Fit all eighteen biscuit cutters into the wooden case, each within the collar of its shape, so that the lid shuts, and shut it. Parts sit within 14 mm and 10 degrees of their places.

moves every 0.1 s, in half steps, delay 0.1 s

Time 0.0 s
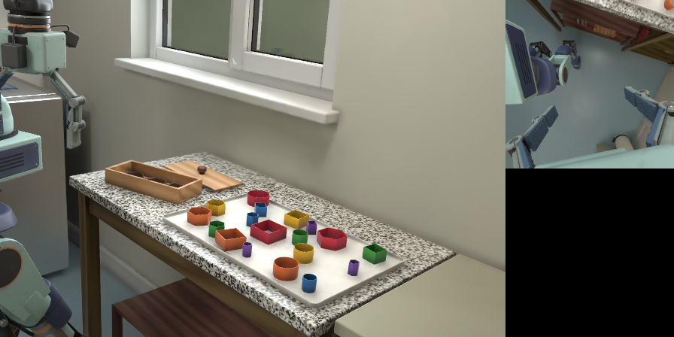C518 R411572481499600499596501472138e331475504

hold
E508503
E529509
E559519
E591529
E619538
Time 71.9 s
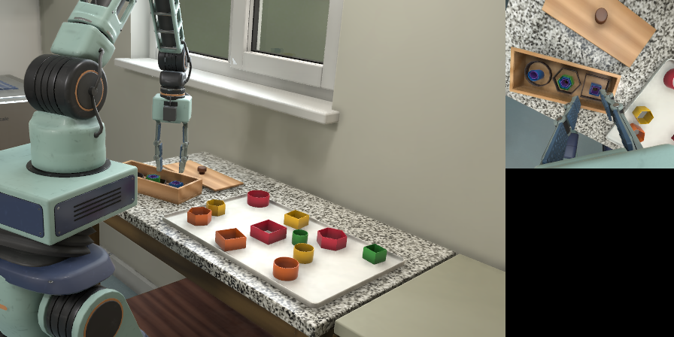C518 R458621609500600500600500498046e446483553

R581500435e544490458
R583502434e538492461
R578500435
R577500436
R580500433
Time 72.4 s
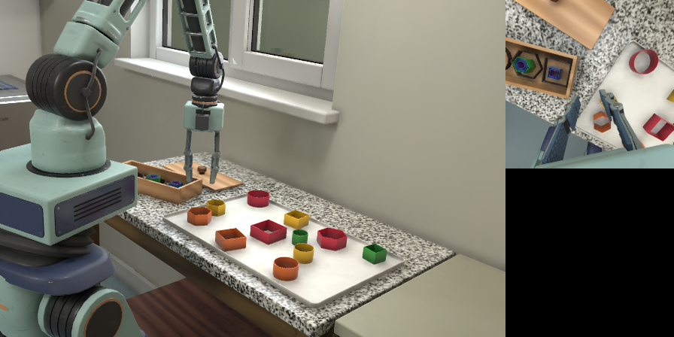C518 R478621592500600500600500498046e455481544

R580500436
R580500433
R580500433
R580500433
R581500435
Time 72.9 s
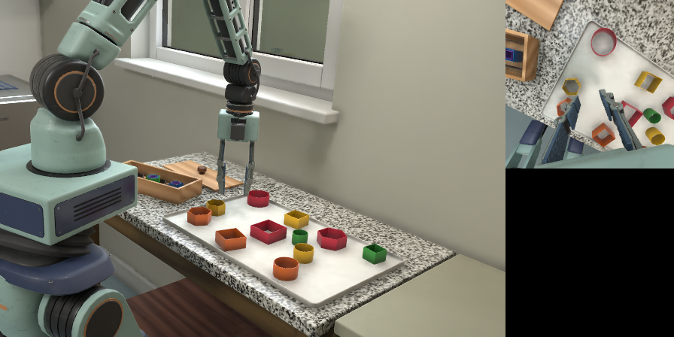C518 R499621574500600500600500498046e465480533

R581500435
R578500435
R578500435
R580502436502500499500
R578510437
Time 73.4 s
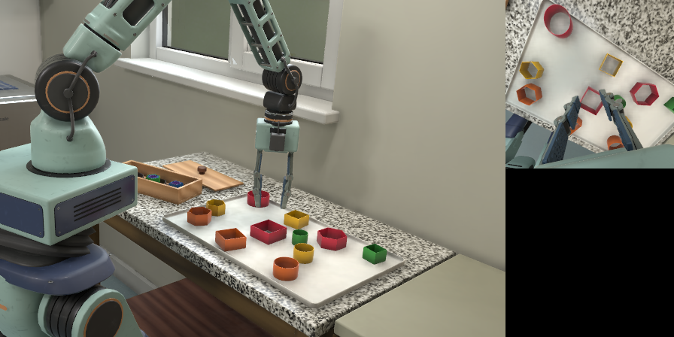C518 R521621556500600500600500498046e475483523

R571516441
R552524456
R535526471
R518520487
R506510498
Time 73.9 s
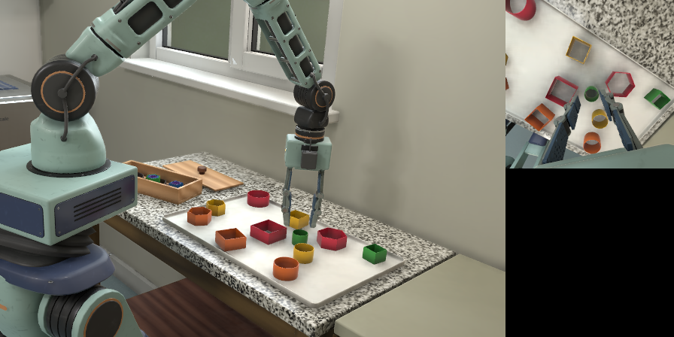C518 R536626543500600500600500498046e485490515

R501504502
R500502500
hold
hold
R500510500
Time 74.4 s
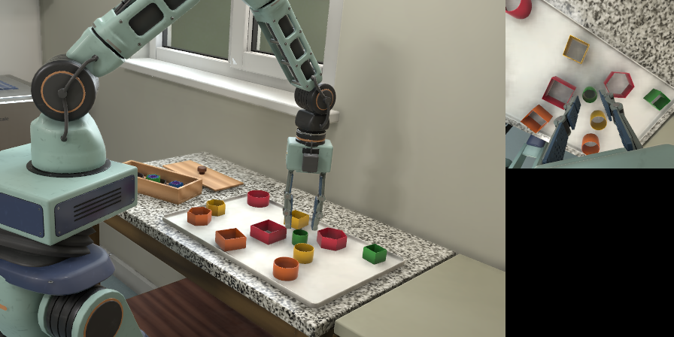C518 R536627543500600500600500498046e485491515

R500522500
R500528500
R500524500
R500514500
R500504500
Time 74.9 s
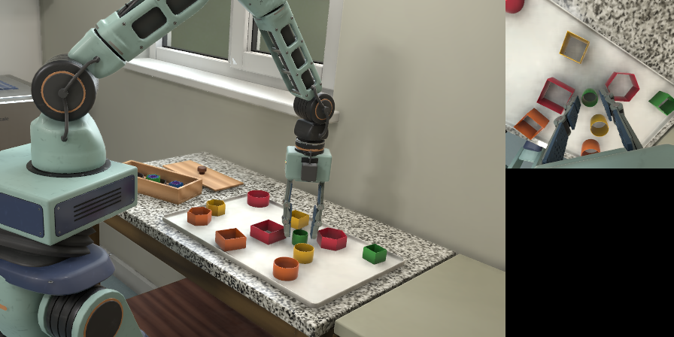C518 R536633543500600500600500498046e487494516

hold
hold
R500500500500500500485
hold
hold
hold
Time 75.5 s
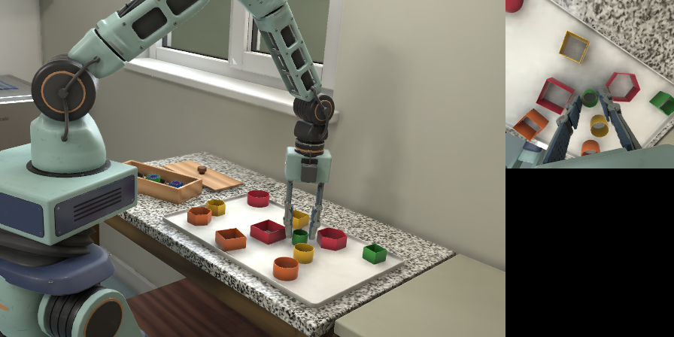C518 R536633543500600500600500498036e487494517

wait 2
R500496500500500500494
R500476500
R498452501
R486434509500496500500
R471432522498494501500
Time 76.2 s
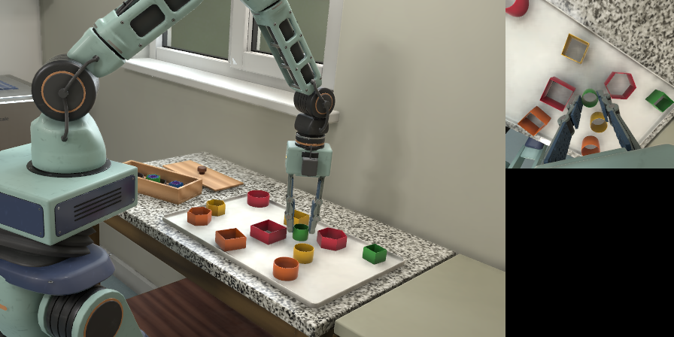C518 R536627543500600500600500498036e485491516

R448450541498494501500
R427474556498492501500
R418490564500492500500
R415498566500492500500
R415500566501494502500
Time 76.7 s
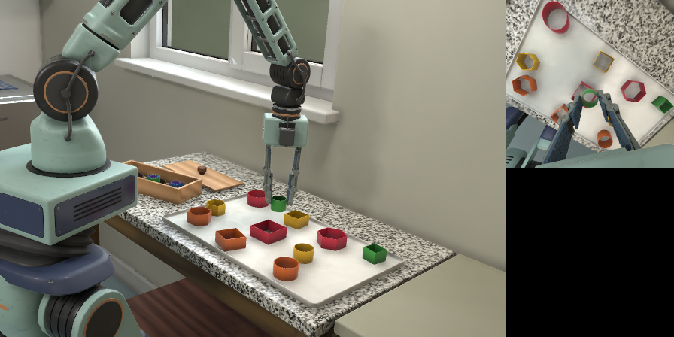C518 R519616557501600500600499505036e471480522

R415500566501494502500
R416500565498492501500
R415502566498492501500
R416500568501492502500
R415500566501492502500
